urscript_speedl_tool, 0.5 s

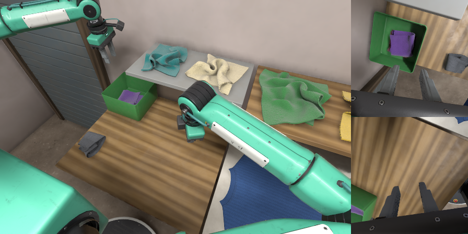R 43 515 374, -3 97 23, 13 23 -96, 36. L -283 435 723, 5 99 12, -33 12 -94, 38. Base. Camera 808, -1 75 66, 100 1 0

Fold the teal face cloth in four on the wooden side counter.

speedl(in_tool([0.029, -0.126, -0.144, -0.12, 0.13, 0.60]), a=5) # right
rq_move(169) # right
speedl(in_tool([0.105, 0.030, -0.096, -0.02, -0.02, -0.14]), a=5) # left
rq_move(166) # left
set_base([0.000, 0.000, 0.000])
